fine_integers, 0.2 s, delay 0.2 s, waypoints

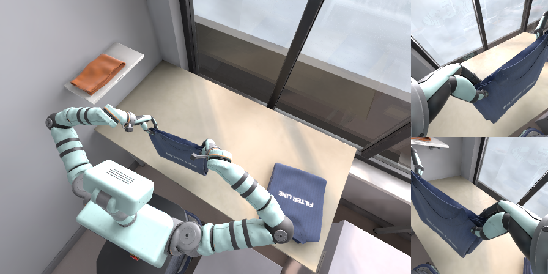R 403 -128 351, -15 43 -89, 98 18 -8, 5, tips 13 32 104, 18 48 104, 3 49 104. L 405 106 351, -15 -44 -89, -98 18 8, 2, tips 12 -31 104, 17 -46 105, 3 -45 104. Base. Camera 109 -308 1151, 40 21 -89, 41 -91 -3
40338,-12832,35124,-17607,-20619,-3327,467,1349,3156,10363,1764,4834,10438,324,4932,10408,40464,10600,35117,17510,-20643,3336,197,1219,-3068,10423,1653,-4566,10477,349,-4483,10434,0,0,0

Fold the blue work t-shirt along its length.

40238,-13201,34290,-17606,-20659,-3392,0,1481,4501,9842,1742,4010,10167,342,4595,10275,40353,10230,34280,17529,-20707,3423,0,1453,-4707,9805,1678,-3587,10133,389,-4157,10336,1,0,0
